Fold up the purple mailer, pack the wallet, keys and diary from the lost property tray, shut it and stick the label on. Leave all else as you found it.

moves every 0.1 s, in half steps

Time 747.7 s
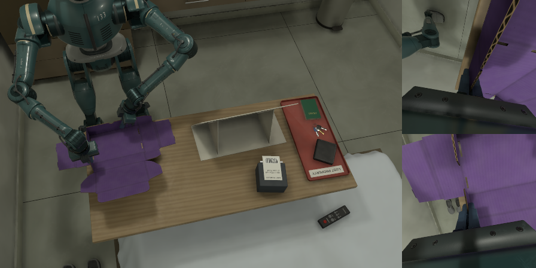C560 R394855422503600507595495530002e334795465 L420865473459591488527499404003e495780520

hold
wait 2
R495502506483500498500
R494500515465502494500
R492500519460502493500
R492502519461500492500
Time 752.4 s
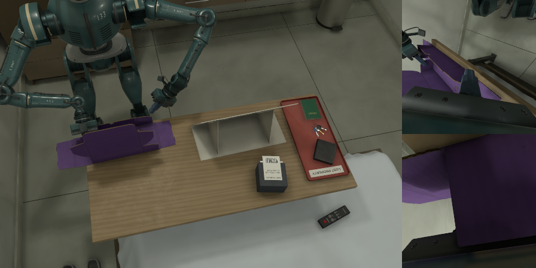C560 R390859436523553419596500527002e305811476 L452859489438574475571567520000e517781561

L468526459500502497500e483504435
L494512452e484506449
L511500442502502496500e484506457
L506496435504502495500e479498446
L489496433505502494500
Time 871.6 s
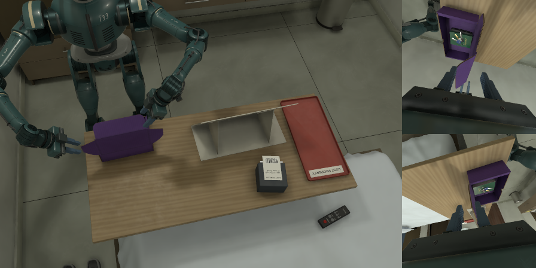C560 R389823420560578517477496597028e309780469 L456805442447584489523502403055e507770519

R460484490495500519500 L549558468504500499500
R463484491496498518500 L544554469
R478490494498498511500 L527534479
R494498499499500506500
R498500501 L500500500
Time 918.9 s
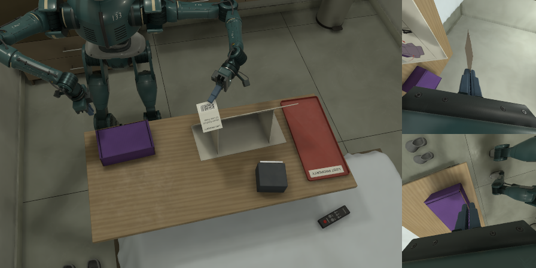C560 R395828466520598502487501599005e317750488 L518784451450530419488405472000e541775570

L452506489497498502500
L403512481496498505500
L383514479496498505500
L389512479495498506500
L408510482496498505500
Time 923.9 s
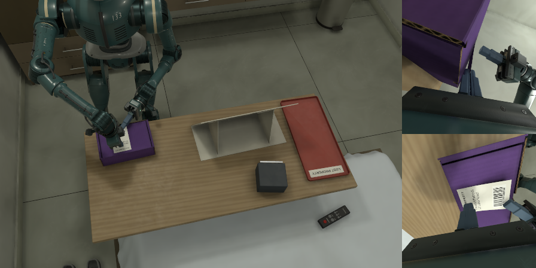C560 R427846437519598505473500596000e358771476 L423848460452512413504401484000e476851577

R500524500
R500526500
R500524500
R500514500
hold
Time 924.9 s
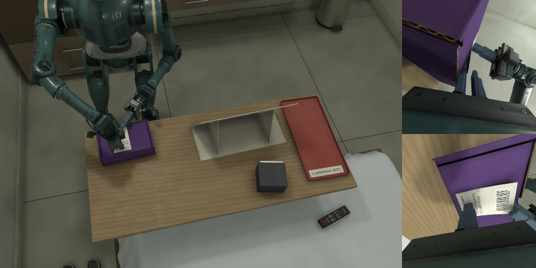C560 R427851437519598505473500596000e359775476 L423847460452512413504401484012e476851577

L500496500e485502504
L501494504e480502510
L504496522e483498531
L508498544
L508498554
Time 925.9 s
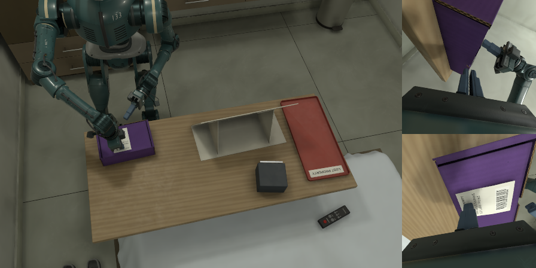C560 R427851437519598505473500596000e359775476 L425851475451520415507404473005e473847593

L502530486
R498508501 L501520479
R496508508 L501512484
R493508518 L501504494
R490510530e482488499
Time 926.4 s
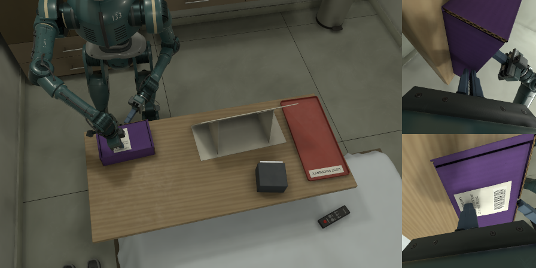C560 R426851439519598504473501596000e357774476 L426855471450522416508405470005e474848589

R491510537e477486500
R492510542e477490500
R490510543e480488500
R488510544
R489512541
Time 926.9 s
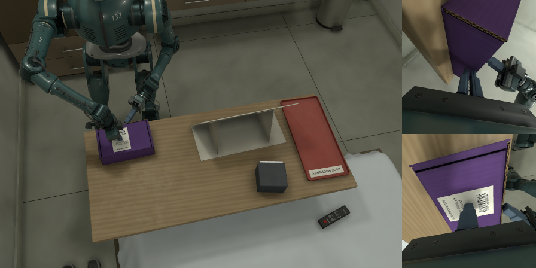C560 R423851449519598504473501596000e351769476 L426855472450522416508405471004e474848590

R489512541
R489512541
R488512544
R490512540
R495512529
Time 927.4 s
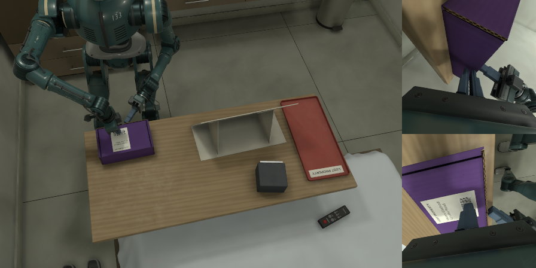C560 R421852458519598504473502596000e346766476 L426855472450522416508405471004e474848590

R497512515
hold
hold
R498480507e497484502 L508490507
R494448505503500500540e489464506 L516478518
R482430496500502500540e474458509 L520466523
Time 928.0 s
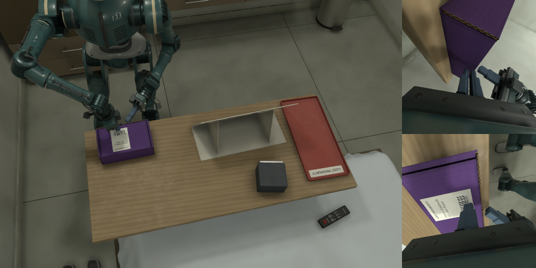C560 R420846459519598505473500596000e344762477 L428852474450522416508405470005e475847592

R464436495500500500540e458464512 L522456519
R442444489500500500540e441472515 L526444511
R423448485502500499540e426474521 L527432502500500500540
R416450486503500500540e427476526 L528430491494500499540
R415452487501500502540e429480529 L530432480486500498540
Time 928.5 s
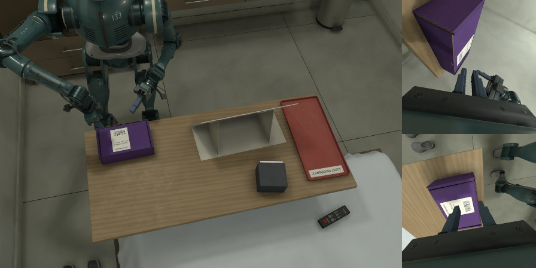C560 R403830456519598505474500596045e328753482 L435836476450521416507404472018e477847592

R416454486500500500535e431484532 L532432473482500496540
R422456487 L531438471482498496540
R451472492 L518462484488500497540
L506488495496500498535
hold
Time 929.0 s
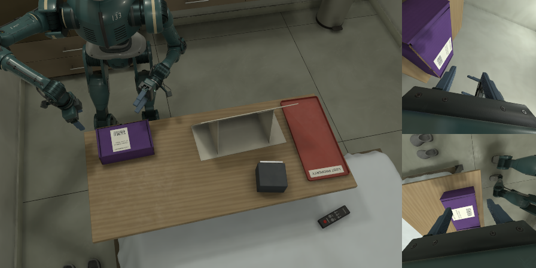C560 R388821453520598505474500596080e314751488 L441824471451513414504401483063e482848585

hold
hold
hold
hold
hold
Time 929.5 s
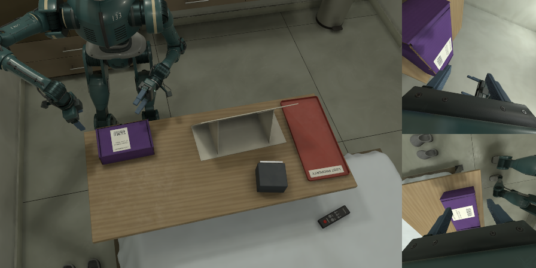C560 R388822453519598505474500596080e315751488 L441824471451512414504401483080e482848585

hold
hold
hold
hold
hold
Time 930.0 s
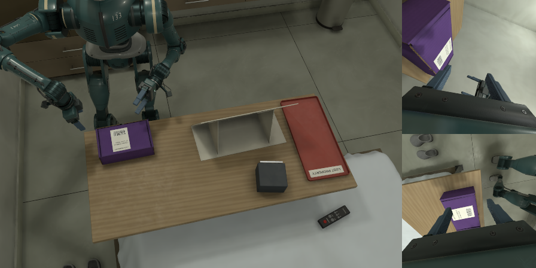C560 R388822453519598505474500596080e315751488 L441824471451513414504401483080e482848585

done
